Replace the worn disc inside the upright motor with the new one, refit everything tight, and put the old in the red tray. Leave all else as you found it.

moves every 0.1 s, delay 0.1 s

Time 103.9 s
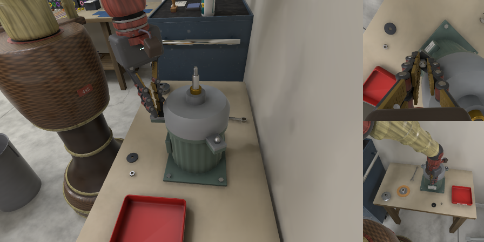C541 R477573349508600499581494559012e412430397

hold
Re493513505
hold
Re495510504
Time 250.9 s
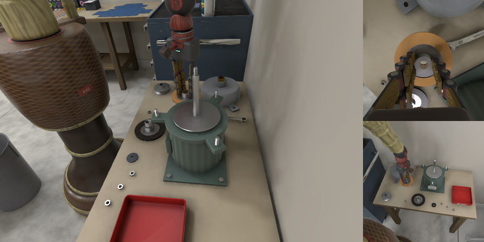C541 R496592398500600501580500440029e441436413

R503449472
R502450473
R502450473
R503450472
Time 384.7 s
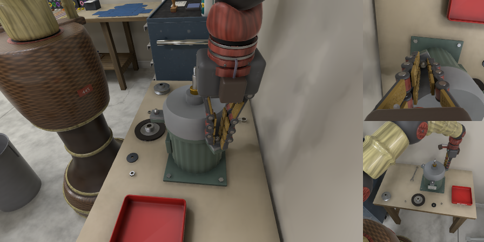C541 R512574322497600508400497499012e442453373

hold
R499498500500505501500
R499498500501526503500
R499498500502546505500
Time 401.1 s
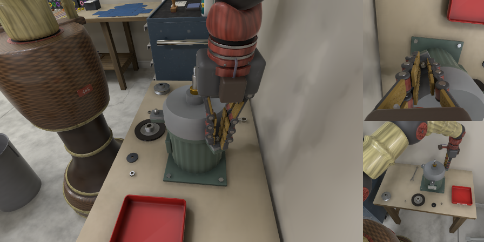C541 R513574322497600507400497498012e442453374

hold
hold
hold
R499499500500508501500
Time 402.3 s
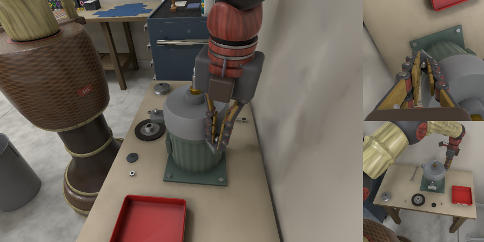C541 R513574322496600508409494542011e442453373

R499499500499520501500
R499499499500516501500
R499499499500511501500
R499499499500508501500
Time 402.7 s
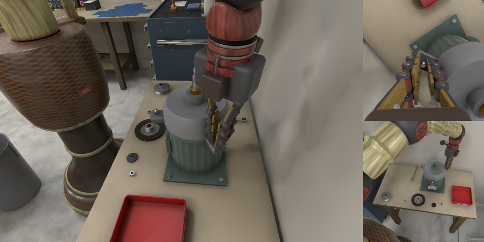C541 R513574322497600508423493563011e442453373

R499499499500507501500
R499499499500507501500
R499499499500507501500
hold
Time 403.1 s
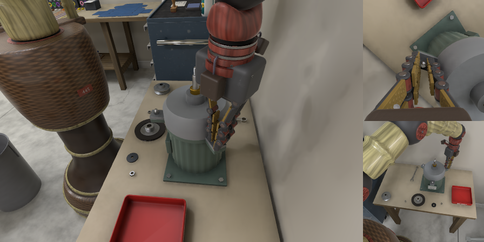C541 R513574322497600508429492570011e442453373

hold
R499498500500500500500
hold
hold
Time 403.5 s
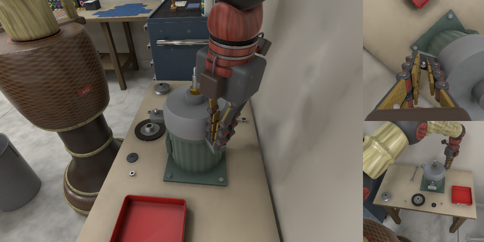C541 R513574322496600508432492572011e442453373

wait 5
R499498500500500500510
R499498501500500500508
hold
hold
R498499500
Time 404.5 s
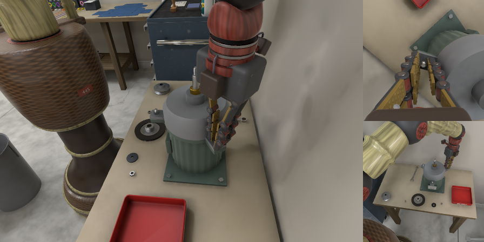C541 R513574322497600508431492572019e442453374

R498499500500489499500
R498499500501471498500
R498499500501457497500
R499499500502452496500
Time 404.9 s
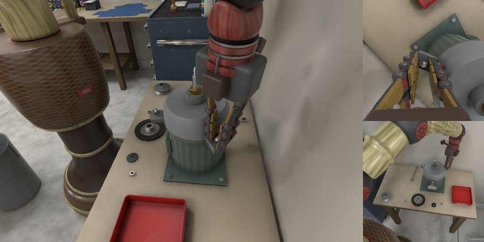C541 R513574322496600508419493558020e442453374

R499499501502452496500
R499500501502452497487
R499500501501464498500
R499500501501482499500
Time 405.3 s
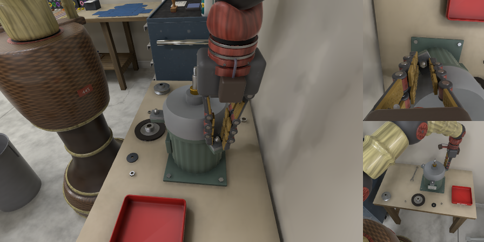C541 R513574322497600508400497493020e442453374

R498500501
R498500501500500500500
hold
R499499500
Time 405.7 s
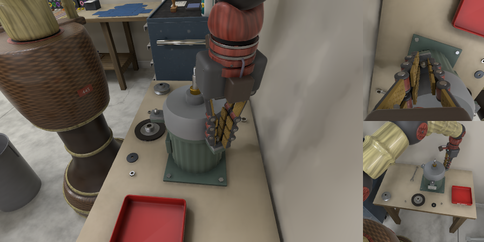C541 R513574322497600508403498477013e442453374

hold
hold
hold
hold
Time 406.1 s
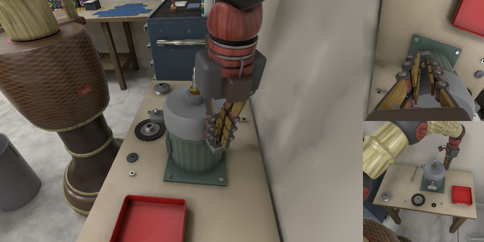C541 R513574322497600508403498478012e442453374

hold
R499499500500508500500
R499499500500515501500
R499499500499519501500
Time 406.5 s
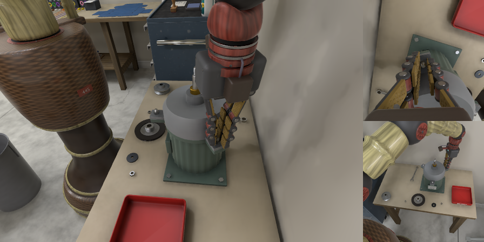C541 R513574322497600508402498481011e442453374

R499499500499518501500
R499499500500514501500
R499499500500510501500
R499499499500508501500
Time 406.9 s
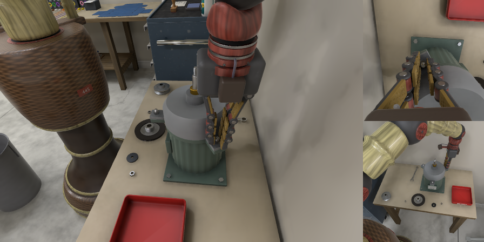C541 R513574322497600508400496505011e442453374

R499499499500507501500
R499498500500500500500
hold
hold
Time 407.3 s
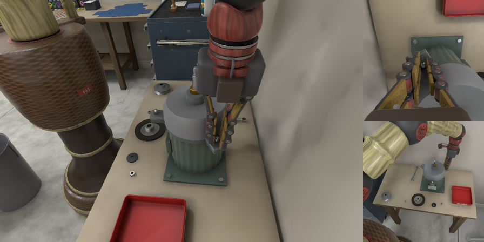C541 R513574322497600508401496510011e442453373

hold
hold
R499498500500507500500
R499498500500514501500
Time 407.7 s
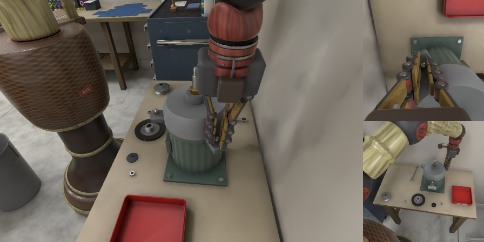C541 R513574322496600508400496509011e442453374

R499498500500512501500
hold
R499498500500502500500
hold
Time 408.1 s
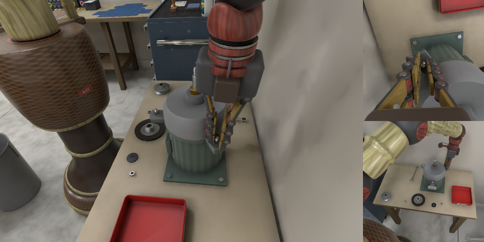C541 R513574322497600508402495522011e442453373

R499498500500501500510
R499498500500501500508
hold
hold
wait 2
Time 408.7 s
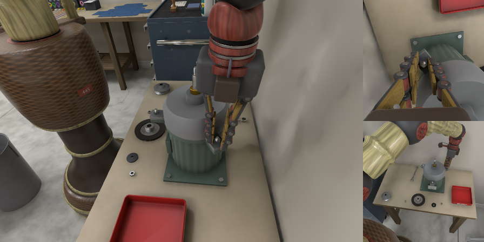C541 R513574322497600508403495522019e442453373

R498499501
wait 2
R499492500
R499483498
R502474493500498500500
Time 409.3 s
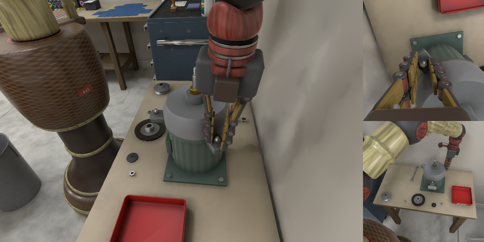C541 R513573322497600508403495523019e441453374

R503469490500495499503
R502459493500491499500
R499448498500486499500
R496439504499482498500
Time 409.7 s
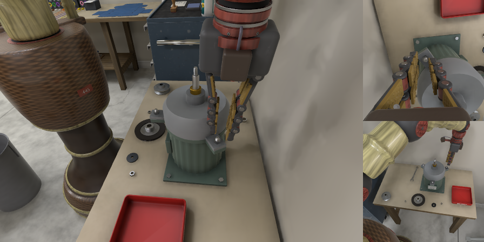C541 R514561319497600508401496516019e440449374

R492441510499480498500
R485450520500478499500
R478463530500478499500
R471480541500479499500
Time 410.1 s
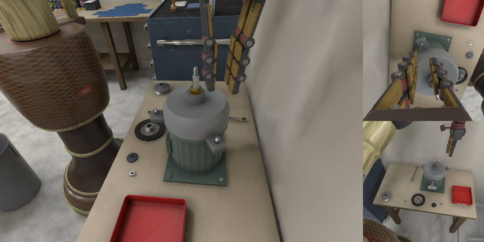C541 R511538323498600506401499487022e433434380

R466491549500480499500
R464501553500480499500
R464509551500480499500
R466521548500479500500
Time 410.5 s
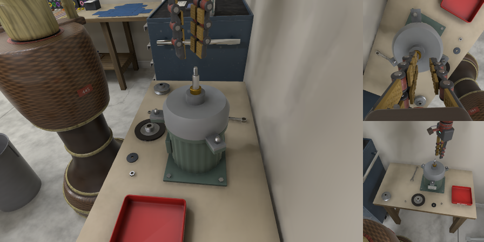C541 R498533342499600504409501459022e421418394

R469530544500479500500
R472539540500480500500
R474543536500481499500
R475546534500481499500
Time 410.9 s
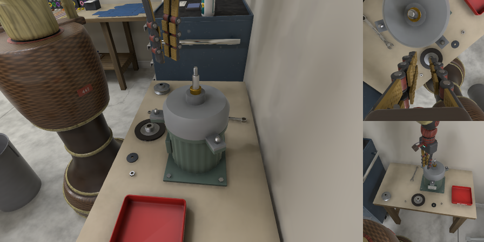C541 R486545361499600503425501433022e415413403

R475547533500481499500
R475547533500481499500
R476547534500481499500
R476546534499481499500
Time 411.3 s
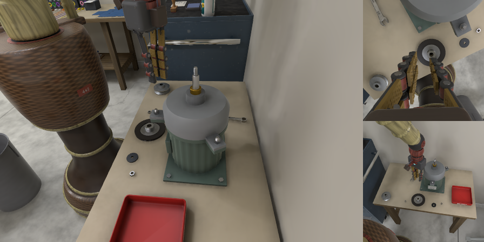C541 R476565375499600502447501415022e416416406

R476546533499482499500
R476546533500481499500
R476547532500481500500
R479545528499484499500
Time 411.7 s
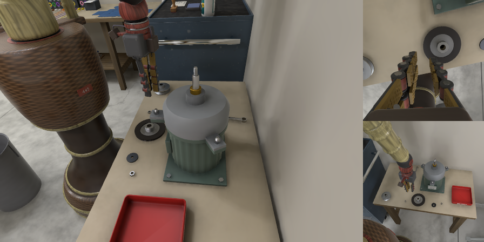C541 R466586389500600501472501404022e423423408

R483540522500488499500
R490530513500493499500
R496521505
R498510501
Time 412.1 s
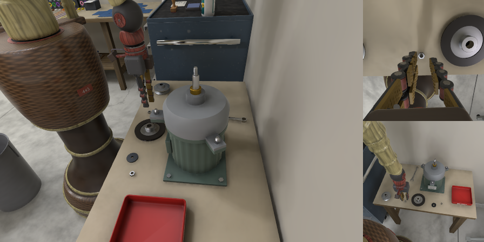C541 R460603399500600500490500401022e431433409

hold
R499498500500500500500
R499498500
hold
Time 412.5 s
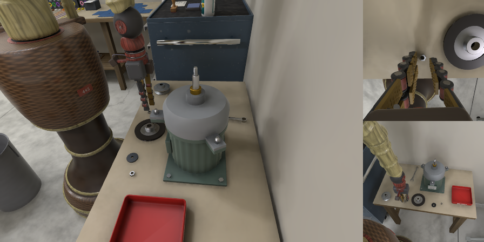C541 R459606399500600500490500400022e433436409

hold
hold
R499499500500503500500
R499499500500507500500
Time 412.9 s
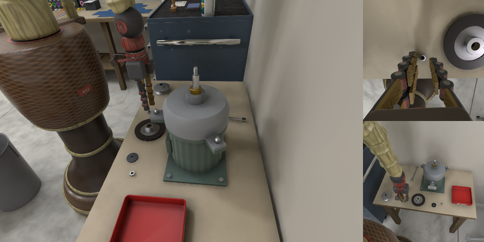C541 R459606399500600500490500400022e433436409

R499500500500511500500
R499501500500513499500
R499501500500516499500
R499501500501517500500
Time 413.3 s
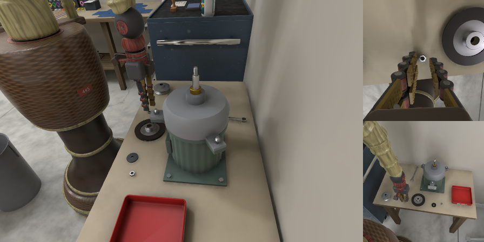C541 R460607399500600500476500403022e433436409

R499502500501518500500
R499504500500518500500
R499505501500515500500
R499506501500512500500
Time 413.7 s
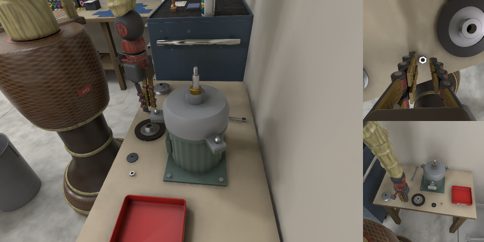C541 R460608399500600500452500412022e434438408

R499508500500507500500
R499510500500503499500
R499507500
hold
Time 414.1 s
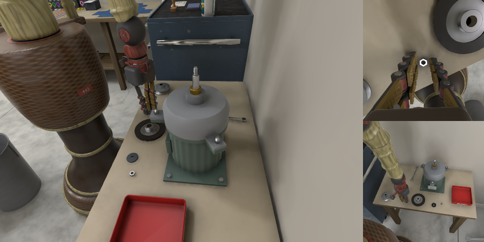C541 R460612400500600500442500418022e436441408

R499498499500500500500
R499498499500500500488
hold
hold
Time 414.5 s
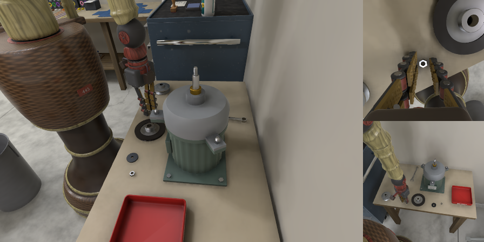C541 R460613399500600500442500418022e437442407

hold
hold
hold
R499499500500500500496
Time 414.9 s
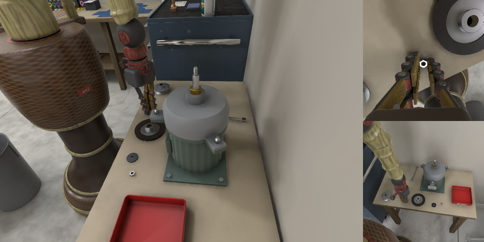C541 R460613399500600500442500418013e437442407

hold
hold
hold
R500489500500499500500
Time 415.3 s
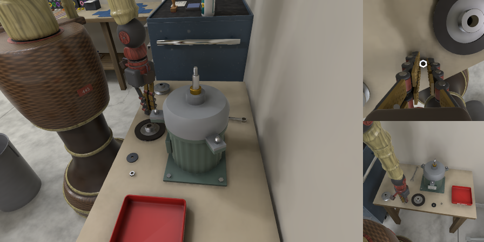C541 R460613399500600500442500418011e437442408

R502479498500497500500
R512470492500491500500
R522465486500483500500
R533459481500476500500
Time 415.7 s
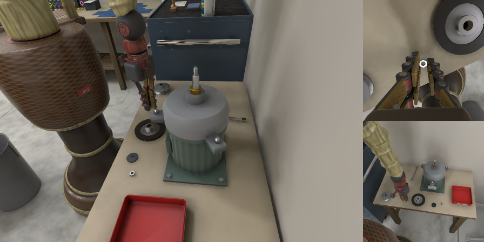C541 R462606398500600500447500415011e434436408

R537456478500472500500
R539454477500471500500
R539453477500470500500
R539453477500470500500
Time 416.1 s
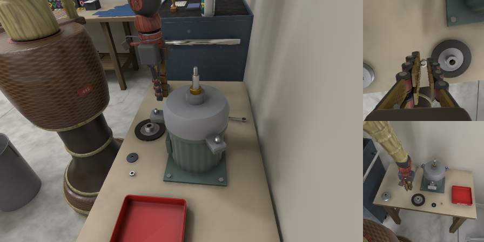C541 R477589390500600500482500402011e429427408

R539454477499470500500
R538455478499471500500
R536457479500473500500
R530465482500477500500
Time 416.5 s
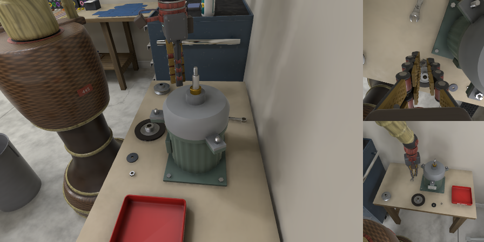C541 R494570380500600500525500403011e428423407

R525476484500481500500
R527488483499482500500
R533498481499482499500
R532510482500483499500
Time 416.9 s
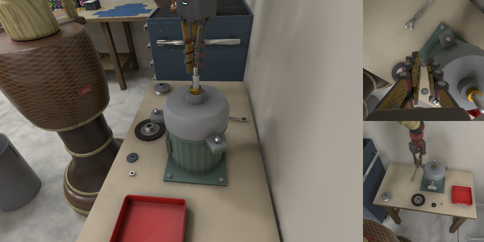C541 R506559373500600500553500415011e431424405

R526518484500486499500
R515521490500491499500
R505518496
R499510500499499499500
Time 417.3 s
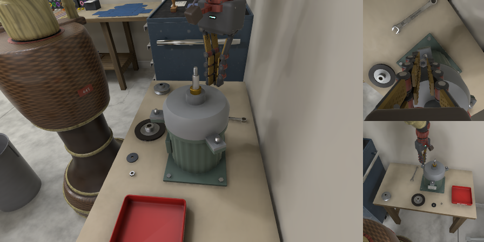C541 R518566366499600501569501428011e440434400

hold
hold
hold
R499501498
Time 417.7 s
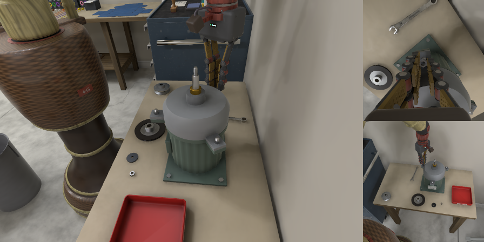C541 R518569366500600500570500429011e441435400

R500503498
R499504499
R499504500
R499505500
